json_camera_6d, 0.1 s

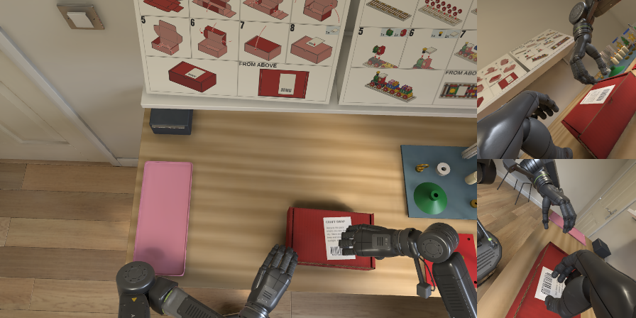R 303 240 1016, -10 32 94, -99 -15 -5, 31, tips 15 24 125, 21 70 126, 4 69 125, -13 70 122, -27 72 110. L 116 272 1002, 29 -31 91, -42 81 41, 66, tips 15 -6 125, 21 -87 125, 4 -87 125, -13 -88 122, -28 -90 109. Base. Camera 1163, -1 -33 -94
{"right": {"position": [0.303, 0.240, 1.016], "rotation": [-0.123, 0.935, -0.333, -0.987, -0.149, -0.053], "gripper": 0.031, "thumb": [0.015, 0.024, 0.125], "index": [0.021, 0.070, 0.126], "middle": [0.004, 0.069, 0.125], "ring": [-0.013, 0.070, 0.122], "little": [-0.027, 0.072, 0.110]}, "left": {"position": [0.116, 0.272, 1.002], "rotation": [0.859, 0.501, -0.103, -0.424, 0.810, 0.406], "gripper": 0.066, "thumb": [0.015, -0.006, 0.125], "index": [0.021, -0.087, 0.125], "middle": [0.004, -0.087, 0.125], "ring": [-0.013, -0.088, 0.122], "little": [-0.028, -0.090, 0.109]}, "base": [0.000, 0.000, 0.000]}

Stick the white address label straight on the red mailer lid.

{"right": {"position": [0.303, 0.240, 1.016], "rotation": [-0.124, 0.935, -0.333, -0.987, -0.150, -0.053], "gripper": 0.030, "thumb": [0.015, 0.023, 0.125], "index": [0.021, 0.070, 0.126], "middle": [0.004, 0.069, 0.125], "ring": [-0.013, 0.070, 0.121], "little": [-0.028, 0.071, 0.109]}, "left": {"position": [0.117, 0.272, 1.002], "rotation": [0.860, 0.501, -0.102, -0.423, 0.810, 0.406], "gripper": 0.066, "thumb": [0.015, -0.006, 0.125], "index": [0.021, -0.087, 0.125], "middle": [0.004, -0.086, 0.125], "ring": [-0.013, -0.088, 0.122], "little": [-0.028, -0.090, 0.109]}, "base": [0.000, 0.000, 0.000]}
